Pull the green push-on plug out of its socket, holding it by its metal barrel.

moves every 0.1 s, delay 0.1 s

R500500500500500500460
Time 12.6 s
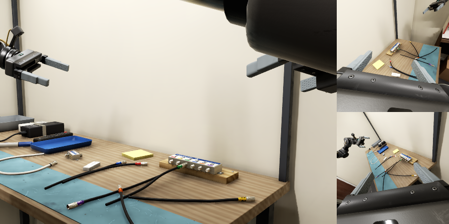C508 R545506392454531583589522541110e536494285 L422508493595531491480532407110e305504469

R496502506499502500460
R490506515496505499460
R482511526493509499460
R477515535491512498460
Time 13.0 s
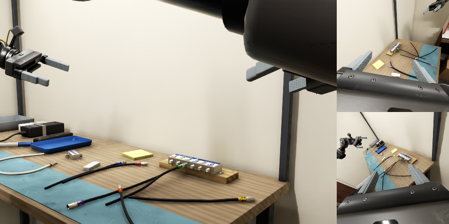C508 R542509398460536584591524534070e536497287 L422508493595531491481532407110e305504469

R473518541490514498460
R473519542489515498460
R473520542489515498460e509516541
R474520541489515498470e508520553
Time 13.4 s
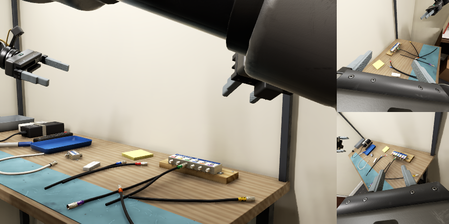C508 R532515412475548584596525514039e538500294 L422508493595531491481532407110e305504469

R473521542489515498500e505523565
R474520541489515498500
R474521541489515498500e502508574
R475522541489515498500e502493575 L499500500
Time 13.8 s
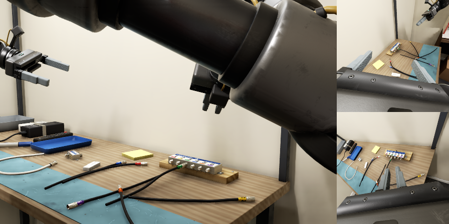C508 R521524430494561579597523490016e540508319 L422508493595531491481532407110e305504469

R476523540489514498500e500483576
R478524540489514497500e496477578
R479526540489515497500e489474579
R480527539489515498500e481471577
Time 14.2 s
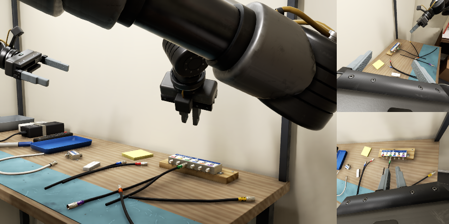C508 R512534447511572569593517467016e540503349 L422508493595531491481532407110e304505469

R482530538488515498500e476471573
R485533536488514498500e468473568
R491533532489513498500e468477556
R496532526491512499500e469481545
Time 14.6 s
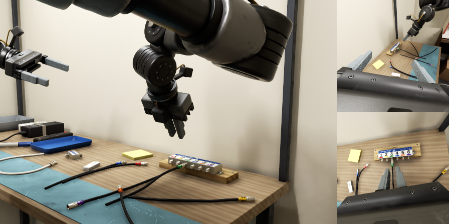C508 R505546463526581552585507447016e531492379 L422508493595531491481532407110e305504469

R500528519493510499500e476487532
R503522511495507500500e481494521
R503514505497504500500
R502507501
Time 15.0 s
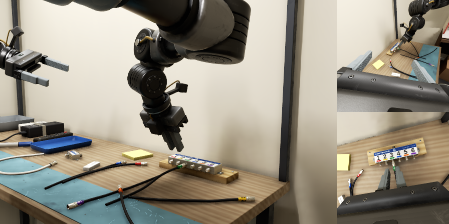C508 R506557470533585541577500436016e520486394 L422508493595531491481532407110e305504469

R500502500
hold
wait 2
R500501500
R502507503
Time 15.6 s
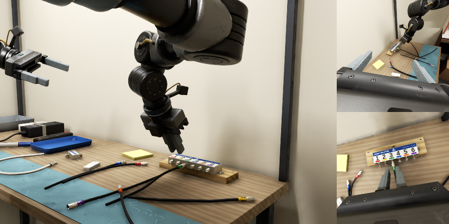C508 R506557470534585541577500436016e520487395 L422508493595531491481532407110e305504469

R505514506499500500500
R507519508
R507520508
R507518507
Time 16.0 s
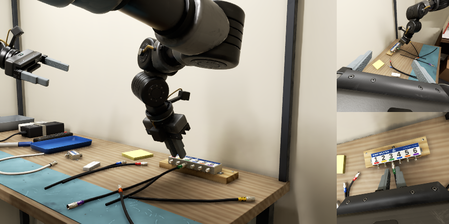C508 R508562472534585540577500436016e518489395 L422508493595531491481532407110e304504469

R506514506
R504511505
R502507503
R501503502
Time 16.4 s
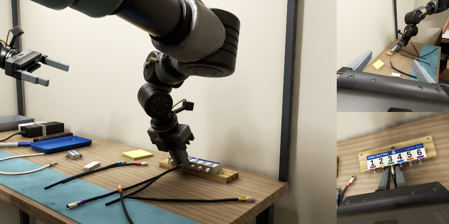C508 R510569475534586540577500436016e517492396 L422508493595531491481532407110e305504469

hold
hold
hold
R500500500500500500484
hold
